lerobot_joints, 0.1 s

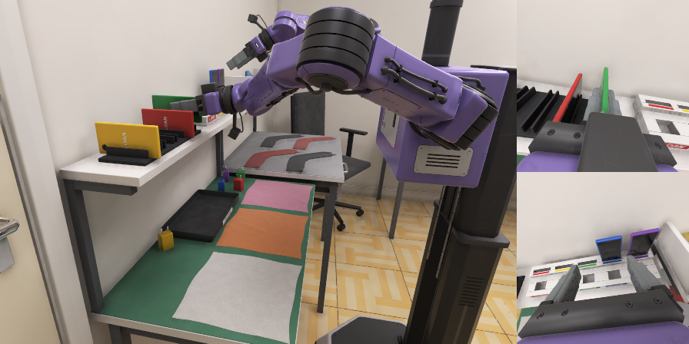R joints 155 50 42 108 68 59 42, 615 -256 1213, 82 -1 -58, -1 -100 0, 84. L joints 119 36 59 109 -140 -73 127, 665 116 1120, 98 -1 -17, -1 -100 0, 13. Torso joints 736. Base. Camera 310 873 1254, 18 -92 -35, -98 -19 2
{"right_j1.pos": 155.3, "right_j2.pos": 49.6, "right_j3.pos": 42.3, "right_j4.pos": 107.8, "right_j5.pos": 68.0, "right_j6.pos": 59.2, "right_j7.pos": 42.1, "right_grip.pos": 89, "left_j1.pos": 118.5, "left_j2.pos": 35.6, "left_j3.pos": 59.2, "left_j4.pos": 109.5, "left_j5.pos": -140.1, "left_j6.pos": -73.1, "left_j7.pos": 126.8, "left_grip.pos": 14, "t1.pos": 736.1, "forward.pos": 0.0, "left.pos": 0.0, "turn_left.pos": 0.0}

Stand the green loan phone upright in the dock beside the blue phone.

{"right_j1.pos": 155.3, "right_j2.pos": 50.0, "right_j3.pos": 42.6, "right_j4.pos": 107.8, "right_j5.pos": 68.7, "right_j6.pos": 59.3, "right_j7.pos": 42.1, "right_grip.pos": 89, "left_j1.pos": 118.9, "left_j2.pos": 35.9, "left_j3.pos": 59.3, "left_j4.pos": 110.0, "left_j5.pos": -139.7, "left_j6.pos": -73.4, "left_j7.pos": 126.7, "left_grip.pos": 0, "t1.pos": 736.1, "forward.pos": 0.0, "left.pos": 0.0, "turn_left.pos": 0.0}
